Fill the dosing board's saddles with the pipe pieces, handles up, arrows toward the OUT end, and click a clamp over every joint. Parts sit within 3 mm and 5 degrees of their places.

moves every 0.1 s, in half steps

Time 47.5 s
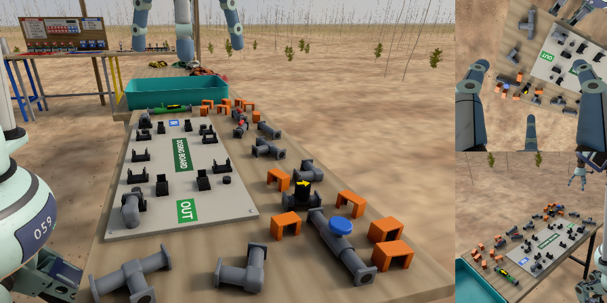C526 R486508345500600500490500599142t500418647i571541647m429541647e401437364

Rt500501500i499500500m501500500
R500498500t500512500i490494500m510494500
R500496500
R505492494500504500500t500510499i491495499m509495499
R514486486500510500500t500507499i491495499m509495499
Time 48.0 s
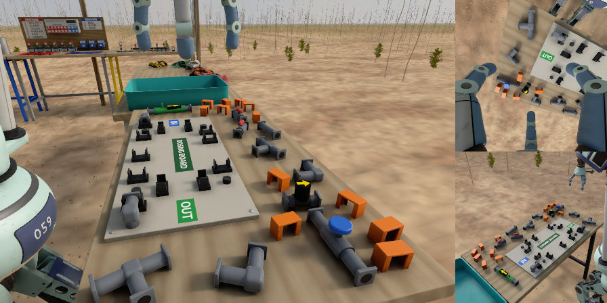C526 R486507344500600500491500600124t500430647i560535647m440535647e401437364

R529498472502522501500t500506500i490495500m510495500
R544520459502532501500t500506500i490494500m510494500
R552548452502536501500t500506500i489494500m511494500
R554572451500536500500t500507500i490494500m510494500
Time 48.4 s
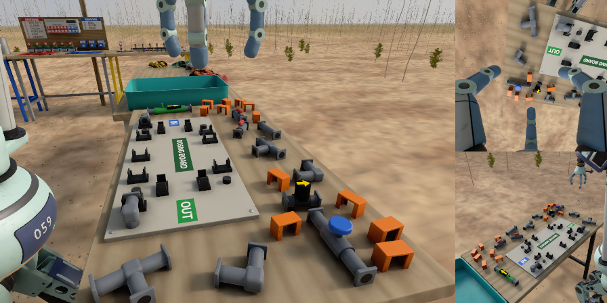C526 R494511336499600501512499599101t500438646i549528647m451528647e411441360

R547590456500534500500t500508500i490494500m510494500
R539600462500530500500t500508500i490494500m510494500
R531608469500524500500t500509500i491495500m509495500
R526614475500518500500t500509500i496497500m504497500
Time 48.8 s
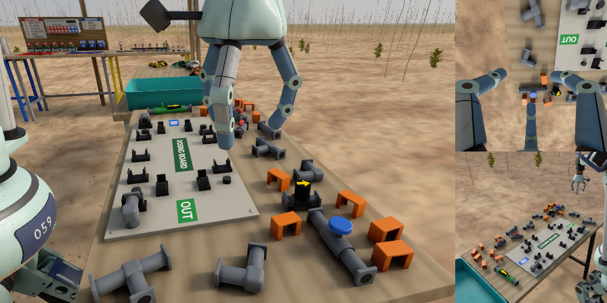C526 R502529329498600502532499595079t500446646i538522647m462522647e424448354

R521620481500514500500t500510500i497498500m503498500
R516622484500512500500t500501500
R510618490498508499500t500511499i483490496m517490496
R508610494500504497500t500505500i499499500m501499500
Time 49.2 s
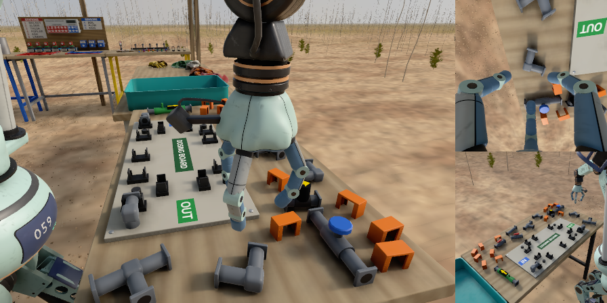C526 R507559324497600502542499591063t500456646i532518646m468518646e435457350

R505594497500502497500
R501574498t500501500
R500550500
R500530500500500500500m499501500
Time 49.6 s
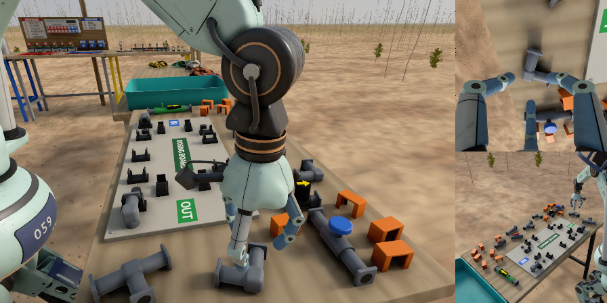C526 R507575324498600502543498590061t500461646i533519647m467519647e440463348

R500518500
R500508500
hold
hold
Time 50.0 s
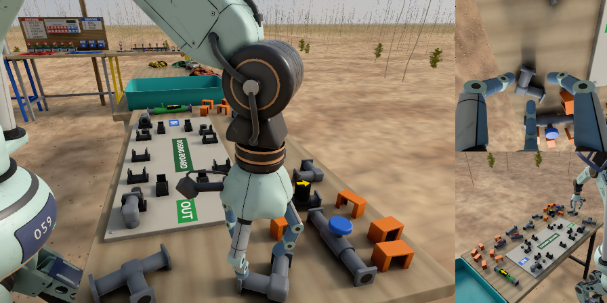C526 R507578324498600503543498590061t500461646i534519647m467519647e441464348

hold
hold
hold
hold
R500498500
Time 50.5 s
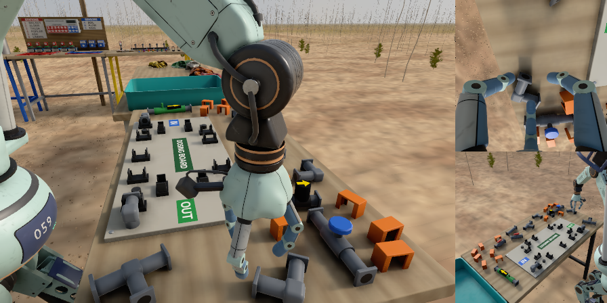C526 R507578324498600503543498590061t500461646i534519647m467519647e441464348

R501494498
R509484495500504500500
R522476489500506500500
R541480482500510500500
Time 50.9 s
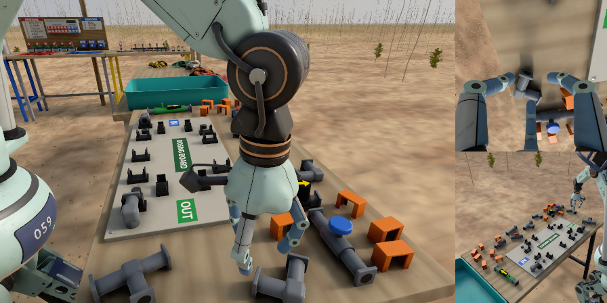C526 R509575323498600503545498589061t500461646i534519647m467519647e442465347

R554490475500514500500
R553504477500514500500
R540514483498510499500
R520520491
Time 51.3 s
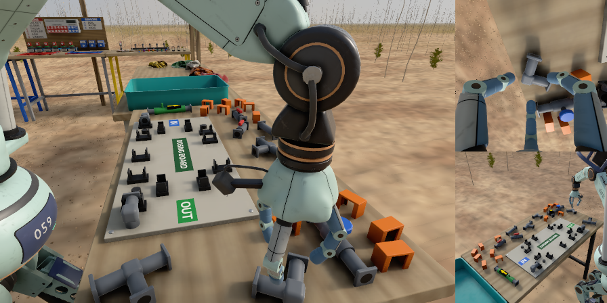C526 R520575318498600502553499585061t500461646i534519647m467519647e447473344

R507520498
R500512500
R499506502
hold
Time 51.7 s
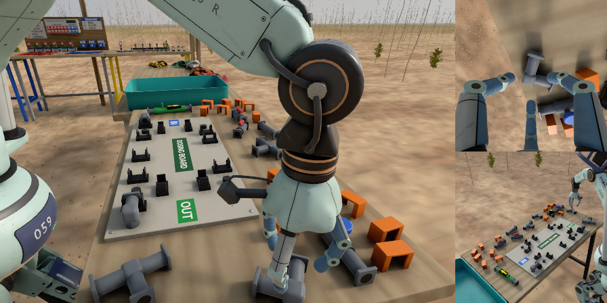C526 R520578318499600502554499584061t500461646i534519647m467519647e449475344

hold
hold
R503510500502500501500t500504500i495498500m504498500
R506522499
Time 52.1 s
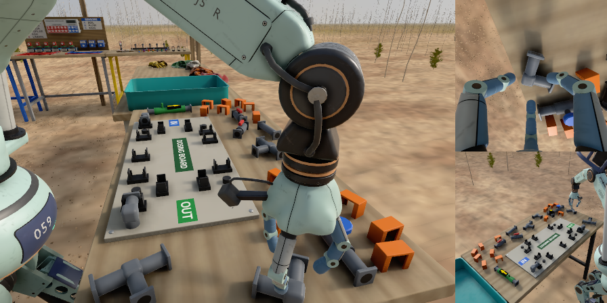C526 R521579318498600503554499584058t500463646i532518647m468518647e449475344

R507534498t500504500m504498500
R506540499501500498500t500504500i496497500m504498500
R503544500t500504500i496497500m504498500
R501540498t500504500i496497500m504498500
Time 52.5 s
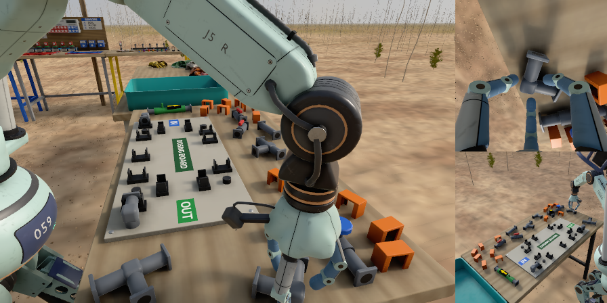C526 R522588318499600503554498584047t500468646i527515647m473516647e452480343

R500528500t500504500i496498500m504497500
R502516501t500504500i496498500m504497500
R500508500t500504500i496498500m504497500
R500504500t500504500i496498500m504498500
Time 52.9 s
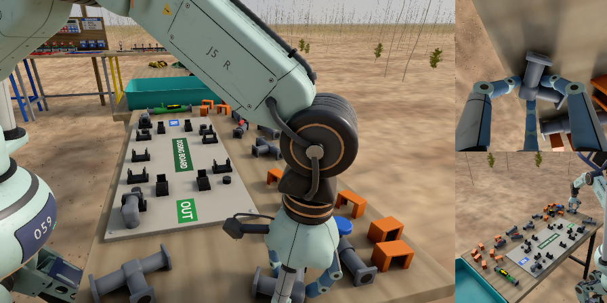C526 R522591318499600503554498584037t500473646i522513647m477513647e453483342

Rt500504500i496498500m504498500
Rt500504500i496498500m505498500
Rt500504499i494496498m506496498
Rt500514494i481489490m519489490
Rt500523488i471483480m529483480
Rt500525486i469482477m531482478
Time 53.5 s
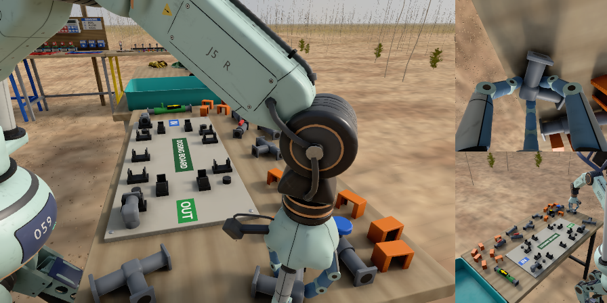C526 R522591318499600503554498584030t500476646i520511646m480511646e453483342

Rt500524487i469482478m530483479
Rm530484480
hold
R500496500
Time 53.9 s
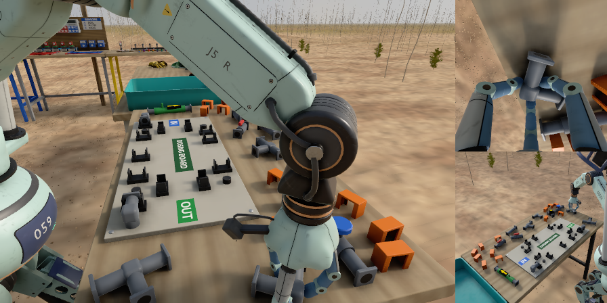C526 R522591318499600503554498584029t500477645i519511646m480511646e453483342

R500490500
R498474499
R496452499
R489424501
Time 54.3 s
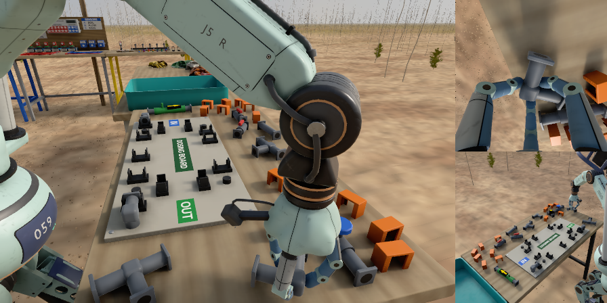C526 R521583318499600503554498584029t500477645i519511646m480511646e451479343

R477406502500498500500
R460410501499496502500
R448426501499496502500
R453460503
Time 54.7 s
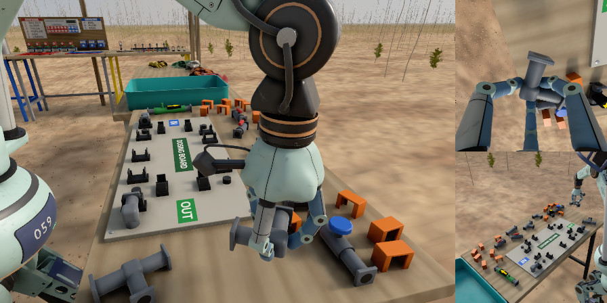C526 R512566318499600502552498585029t500477645i519511646m480511646e442465346

R466490500500498500500
R484504500
hold
hold
hold
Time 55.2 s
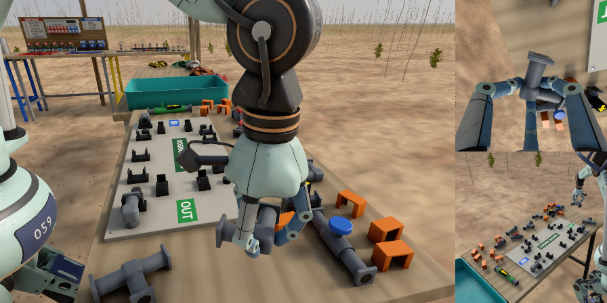C526 R509566318499600502551498586029t500477645i519511646m480511646e439462346

B500500501
B503504507
Rt500523488i470481478m531485480 B508510518
B513518531
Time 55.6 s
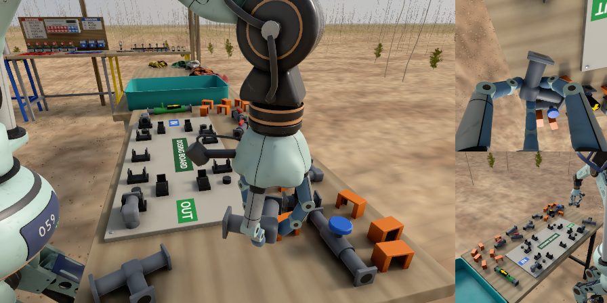C526 R513566326499600503548498588029t500477645i519511646m481511646e440462350

B517524543
B520530553
B522533558
B523535561
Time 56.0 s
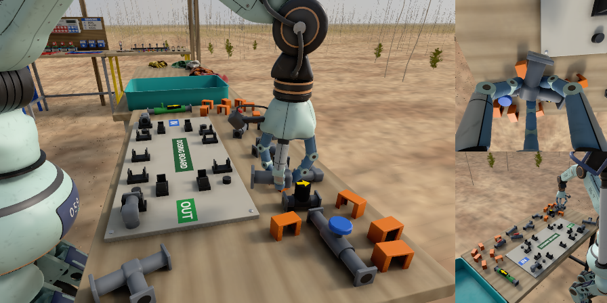C526 R525566362498600502533498594029t500477645i520511646m481511646e449462372

B522534559
B521532556
B519528551
B516523541
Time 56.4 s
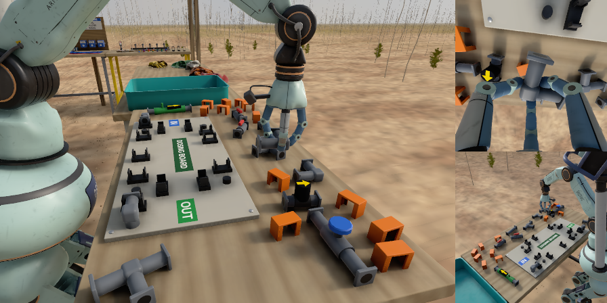C526 R530566397498600502519499598029t500477645i520511646m481511646e454462399

B511516529
B506509516
hold
hold
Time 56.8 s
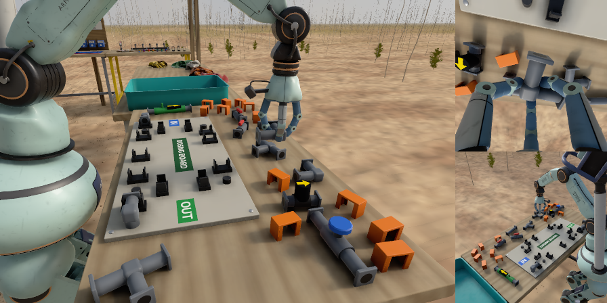C526 R531566410498600502513499599029t500477645i520511646m481511646e455462408

hold
hold
hold
R500496500
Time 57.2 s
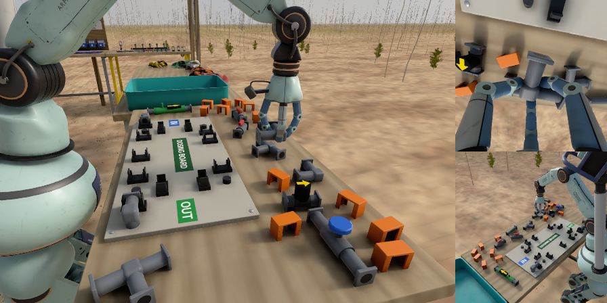C526 R531566410498600502513498599029t500477645i520511646m481511646e455462408

R498490499
R488480495502500501500
R472474490503498505500
R447476479506494508500
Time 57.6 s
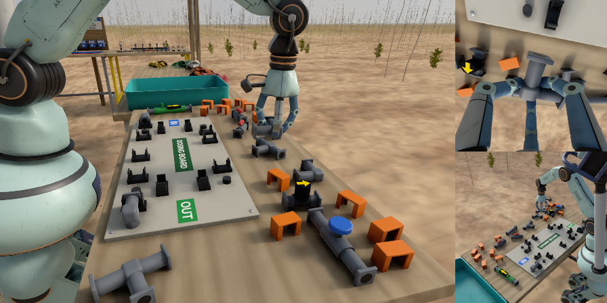C526 R527562408496600504512497599029t500477645i520511646m481511646e453459407

R423486470508492512500
R405500461510492513500
R399518458511492515500
R407538462510494516500
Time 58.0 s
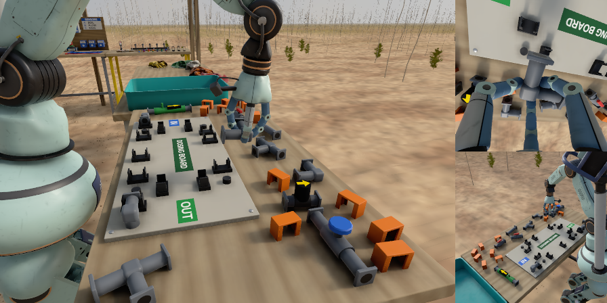C526 R508562401488599510507491599029t500477645i520511646m481511646e444452403

R423552470508494515500
R448556481505496509500
R475554490502498504500
R491542495
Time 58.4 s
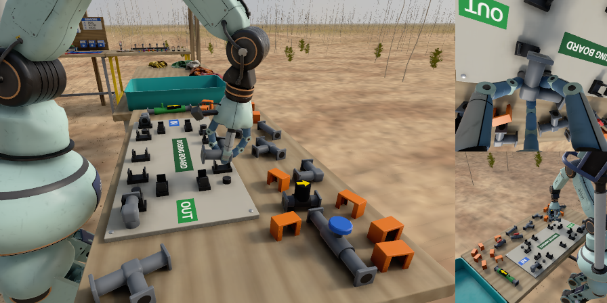C526 R496574397481597514505487599029t500477645i520511646m481511646e446453400

R498528499
R500512500
hold
hold
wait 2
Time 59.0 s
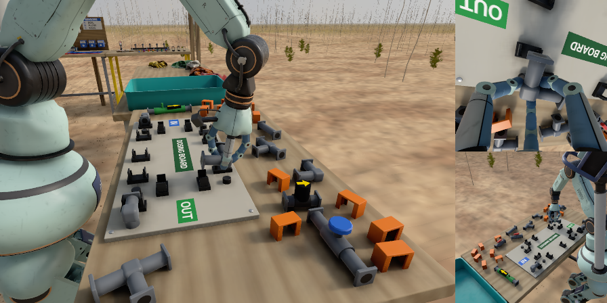C526 R496577397480597514505487599029t500477645i520511646m481511646e448455400

R503508497502500504500
R504516493
R505520491500500503500
R504520495
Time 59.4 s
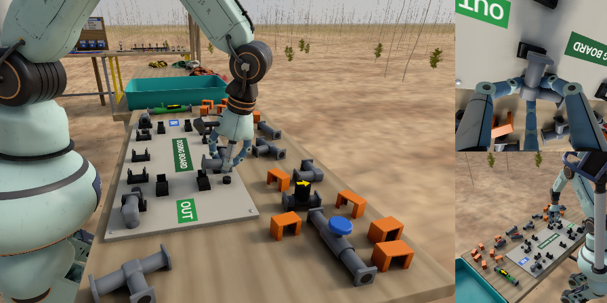C526 R497580395478596515506486599029t500477645i520511646m481511646e450457399

R504514498
R504506495m530485481
R504502495503500500500
R503504500504500498500
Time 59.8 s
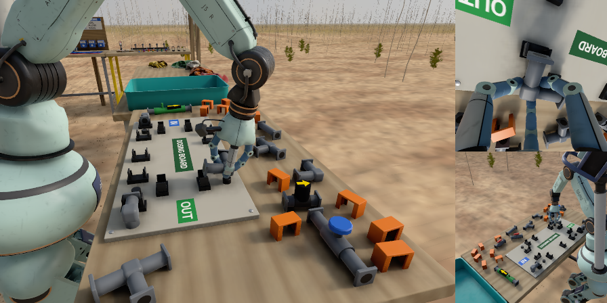C526 R497582395478596515506486599029t500477645i520511646m481511646e452459398

R500504503501500496500
R499504502496500492500t500521490i472483481m527486484
R497504503490500490500t501516493i477486486m521490489
R496504505487500487500
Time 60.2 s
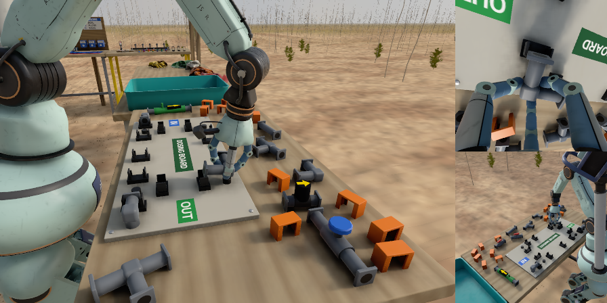C526 R497583395482597514505487599030t500477645i520511646m481512646e450457399

R496504505487500484500
R495506503487500481500
R496508502488500483500
R496508502490500487500
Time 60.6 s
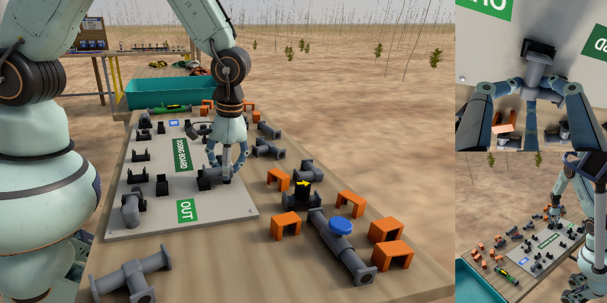C526 R497585395496600503504497600030t500476646i520511646m481512646e446453403

R497504500494500492500
hold
hold
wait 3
Rt501512495i481489490m516492493
